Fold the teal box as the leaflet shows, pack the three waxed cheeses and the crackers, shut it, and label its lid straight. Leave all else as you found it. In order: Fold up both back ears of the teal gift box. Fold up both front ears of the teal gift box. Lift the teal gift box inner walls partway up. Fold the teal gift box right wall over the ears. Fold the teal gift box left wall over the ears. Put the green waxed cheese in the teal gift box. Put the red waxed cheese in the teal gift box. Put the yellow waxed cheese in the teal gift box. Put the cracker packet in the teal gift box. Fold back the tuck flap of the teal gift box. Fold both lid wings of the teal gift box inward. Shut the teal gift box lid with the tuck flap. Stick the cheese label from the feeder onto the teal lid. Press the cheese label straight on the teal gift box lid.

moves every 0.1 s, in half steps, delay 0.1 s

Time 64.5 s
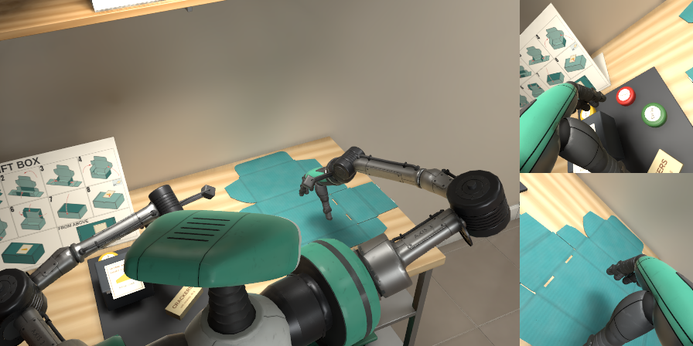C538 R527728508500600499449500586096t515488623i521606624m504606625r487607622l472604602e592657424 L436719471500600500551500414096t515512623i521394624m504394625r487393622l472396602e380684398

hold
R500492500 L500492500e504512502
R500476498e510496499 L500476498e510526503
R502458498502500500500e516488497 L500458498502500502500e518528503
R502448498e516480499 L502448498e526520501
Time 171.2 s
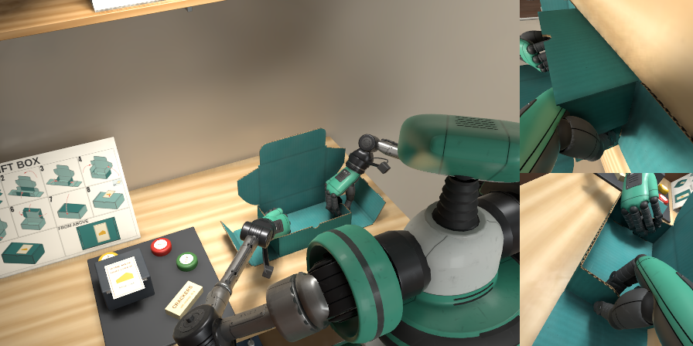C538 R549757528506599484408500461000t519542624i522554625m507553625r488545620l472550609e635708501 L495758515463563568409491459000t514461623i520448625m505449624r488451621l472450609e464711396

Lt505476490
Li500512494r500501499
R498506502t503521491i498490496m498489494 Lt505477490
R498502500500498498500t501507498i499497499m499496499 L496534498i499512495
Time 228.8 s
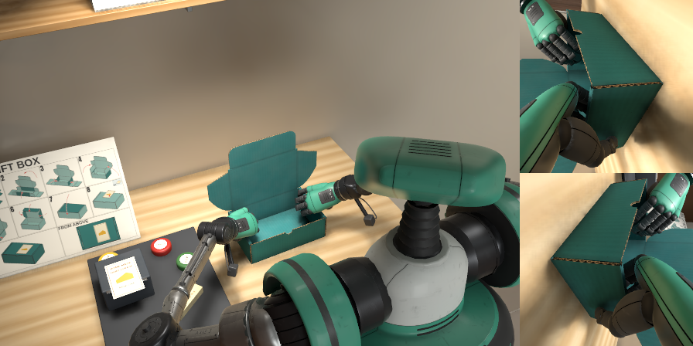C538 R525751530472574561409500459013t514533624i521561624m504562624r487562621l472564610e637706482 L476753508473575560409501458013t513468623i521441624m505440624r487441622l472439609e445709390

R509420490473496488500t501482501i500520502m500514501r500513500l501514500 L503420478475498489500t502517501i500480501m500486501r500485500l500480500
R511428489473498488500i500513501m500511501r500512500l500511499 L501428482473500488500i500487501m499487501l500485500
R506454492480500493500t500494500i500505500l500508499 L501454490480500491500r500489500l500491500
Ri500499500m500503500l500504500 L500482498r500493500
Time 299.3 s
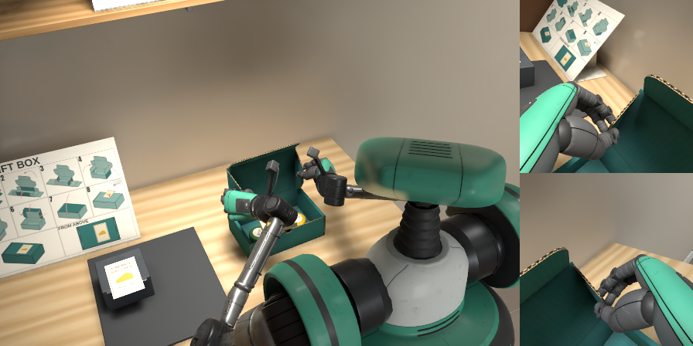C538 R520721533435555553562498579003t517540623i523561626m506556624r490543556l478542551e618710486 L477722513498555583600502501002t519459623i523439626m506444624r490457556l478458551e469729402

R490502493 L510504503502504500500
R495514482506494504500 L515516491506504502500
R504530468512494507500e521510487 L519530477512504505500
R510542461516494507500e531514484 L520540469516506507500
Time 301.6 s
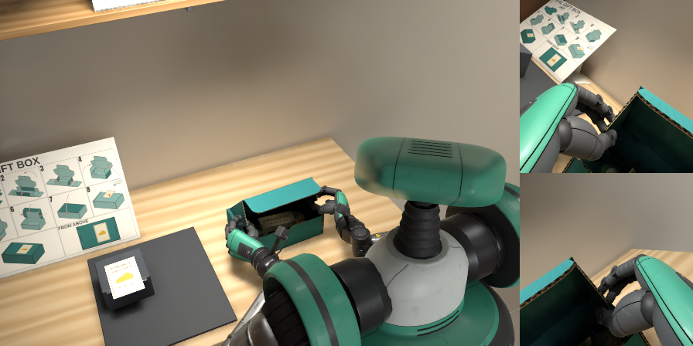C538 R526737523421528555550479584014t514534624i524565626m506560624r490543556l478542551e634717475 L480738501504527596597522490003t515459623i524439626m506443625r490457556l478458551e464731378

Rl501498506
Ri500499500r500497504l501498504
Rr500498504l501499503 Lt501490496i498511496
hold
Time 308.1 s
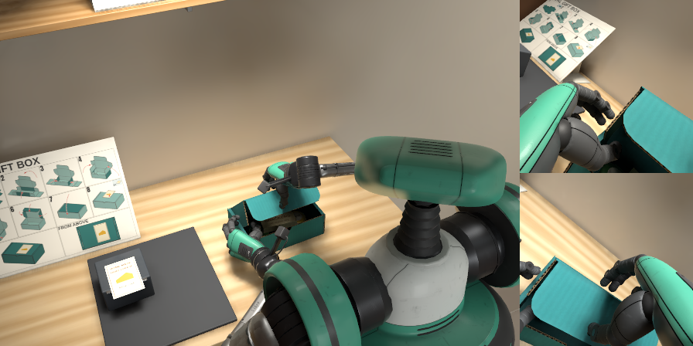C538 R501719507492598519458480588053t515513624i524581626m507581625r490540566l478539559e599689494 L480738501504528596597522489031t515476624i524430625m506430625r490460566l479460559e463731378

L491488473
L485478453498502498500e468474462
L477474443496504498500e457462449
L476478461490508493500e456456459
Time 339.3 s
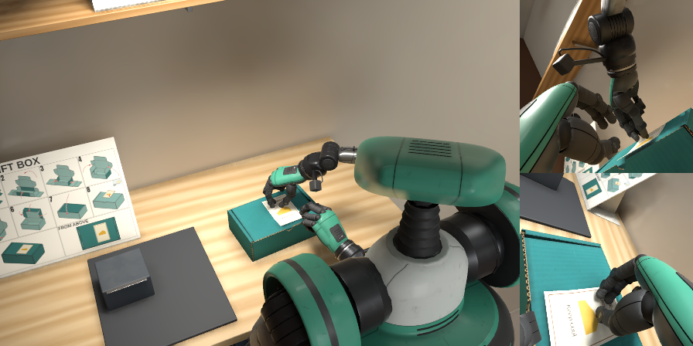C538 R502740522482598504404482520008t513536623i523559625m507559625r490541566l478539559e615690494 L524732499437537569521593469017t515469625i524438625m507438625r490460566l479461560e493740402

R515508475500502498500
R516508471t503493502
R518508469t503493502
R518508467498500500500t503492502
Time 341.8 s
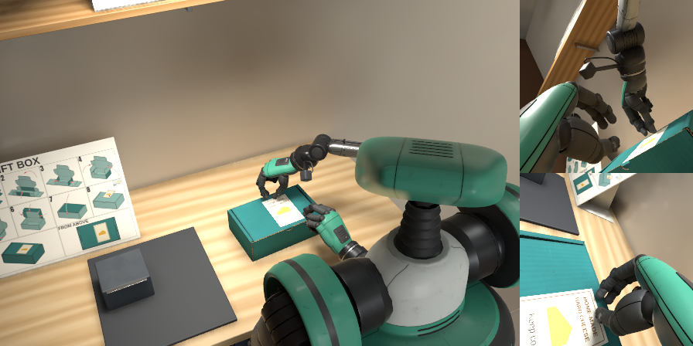C538 R497740532483598504404483521009t513535624i523559625m507559625r490541566l478539559e606689495 L525731498437537568521593469016t515469625i524438625m507438625r490460566l479461560e494740401

Rt498498501
R502504504t499495501i500503500m500503500
R512476503t499488501i500509500m500509500
R524446503500502500500t499480500i500513500m500514500
R546430503500504500500t501480499i500516500m500516500
R566438500500506500500t502488499i500512500m500512500
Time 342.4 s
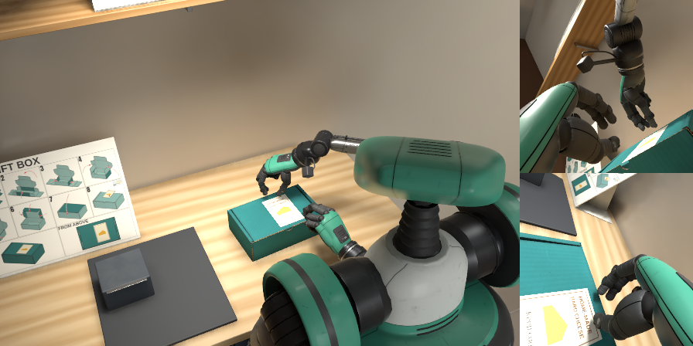C538 R499735532483598504404483522029t512524625i523568625m507568625r490541566l478539559e609687495 L525731498437537568521593469016t515469625i524438625m507438625r490460566l479461560e494740401

R580446501500506500500t502496500e576472494
R582448503500506500500
R582450505498506500500
R582452505498506500500
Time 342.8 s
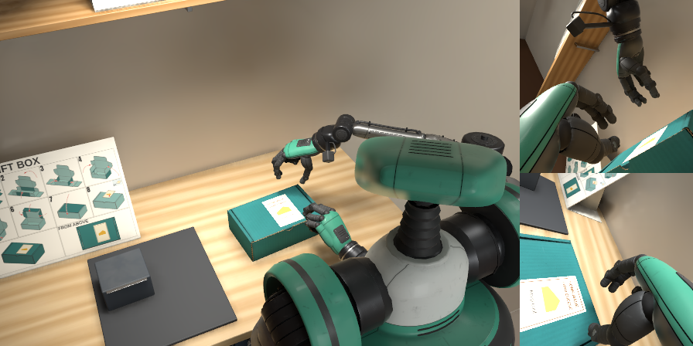C538 R514723533483598506405482526052t514513624i523580625m507580625r490541566l478539559e624682494 L525731498437537568521593469016t515469625i524438625m507438625r490460566l479461560e494740401

R584450503498506500500
R580454503498506500500
R552470501
R520488501500502498500
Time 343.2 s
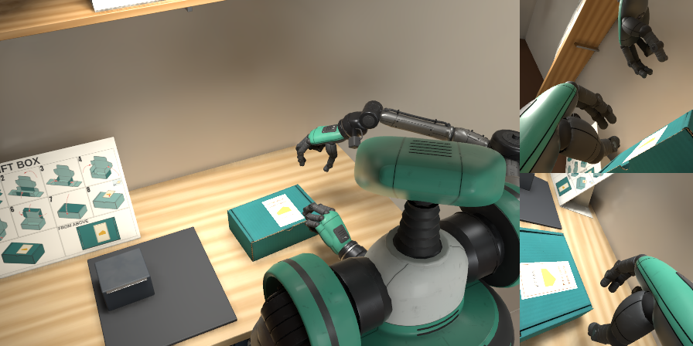C538 R530714534483598506406482530052t515513624i523580625m507580625r490541566l478539559e638679490 L525731498437537568521593469016t515469625i524438625m507438625r490460566l479461560e494740401

hold
hold
hold
hold
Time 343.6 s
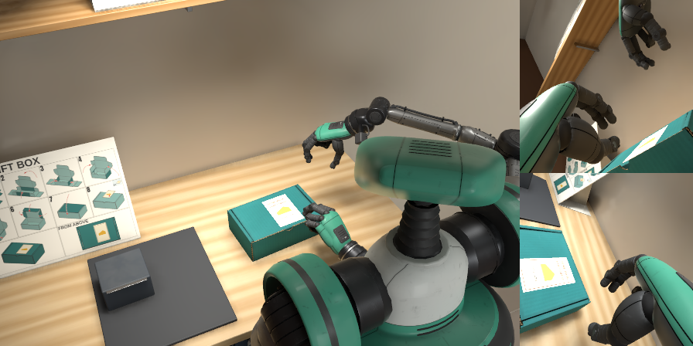C538 R533712534484598506407483531052t515513624i523580625m507580625r490541566l478539559e640678489 L525731498437537568521593469016t515469625i524438625m507438625r490460566l479461560e494740401

L475476481t500505499i500495500m500495500
L446454461t500510499i500490500m500490500e441496473
L427448452t500515500i500485500m499485500e424490462
L421454453t500514500i500487500m499487500e424486458
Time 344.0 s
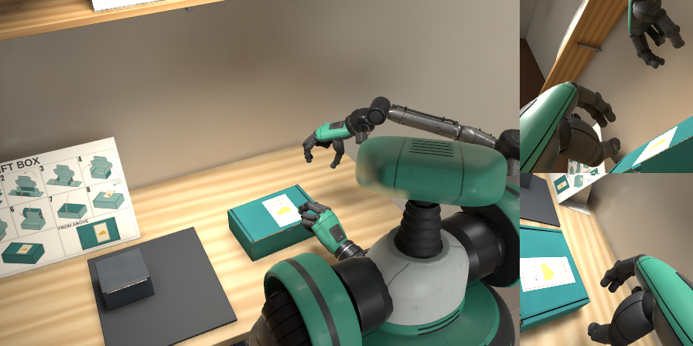C538 R533712535484598506407483531052t515513624i523580625m507580625r490541566l478539559e639678489 L520727494437537568521593469025t515473624i524433625m507433625r490460566l479461560e489740398

L416464455m500492500
L414474459t500504500
L410478461
L408480463e423460442
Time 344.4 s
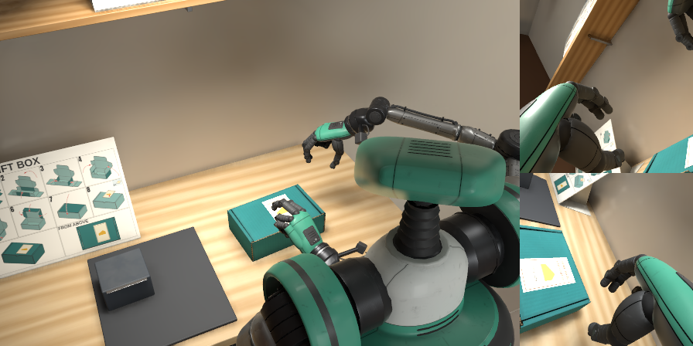C538 R533712534484598506407483531052t515513624i523580625m507580625r490541566l478539559e639678489 L503720485437537569521593469052t515487624i524420625m506420625r490460566l479461560e473737388

L408480461e425450442
L416480463e433448444
L447488477
L480496491
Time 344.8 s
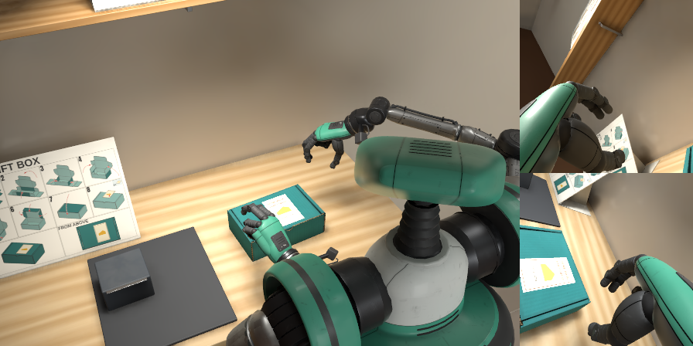C538 R533712534484598506407483531052t515513624i523580625m507580625r490541566l478539559e639678489 L484716477437537568521593469052t515487624i524420625m507420625r490460566l479461560e458727375

R502500500 L498500500500500502500
hold
hold
hold
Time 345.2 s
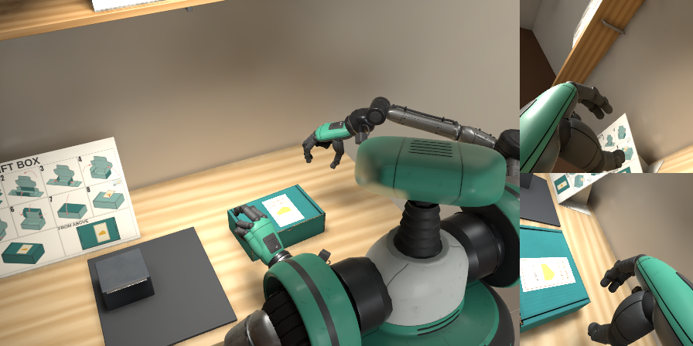C538 R533713534484598506407483531052t515513624i523580625m507580625r490541566l478539559e640678489 L482716476437537569520593469052t515487624i524420625m507420625r490460566l479461560e456725373

hold
hold
hold
hold
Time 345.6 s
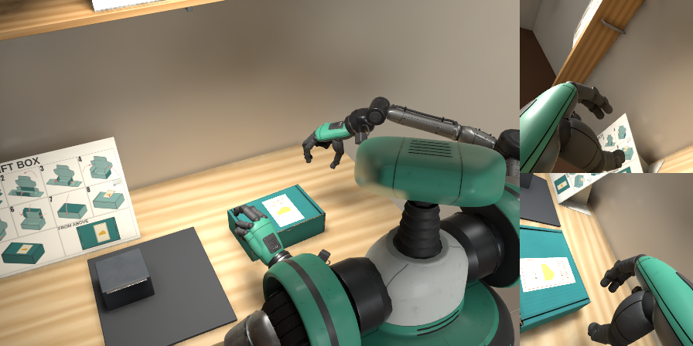C538 R533712534484598506407483531052t515513624i523580625m507580625r490541566l478539559e640678489 L482716476437537569520593469052t515487624i524420625m507420625r490460566l479461560e456725373

hold
hold
hold
hold
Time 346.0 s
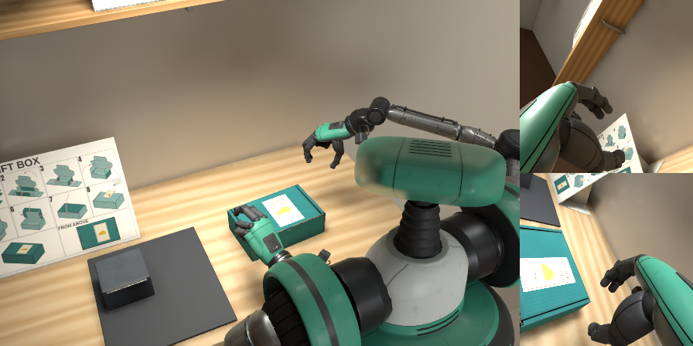C538 R533712534484598506407483531052t515513624i523580625m507580625r490541566l478539559e640678489 L482716476437537569520593469052t515487624i524420625m507420625r490460566l479461560e456725373

hold
hold
hold
hold
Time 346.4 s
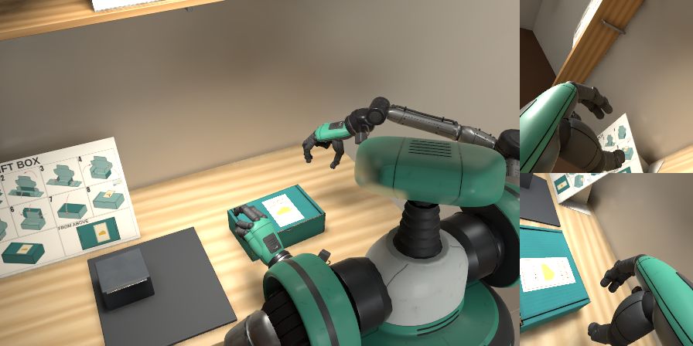C538 R533712534484598506407483531052t515513624i523580625m507580625r490541566l478539559e640678489 L482716476437537569520593469052t515487624i524420625m507420625r490460566l479461560e456725373

done
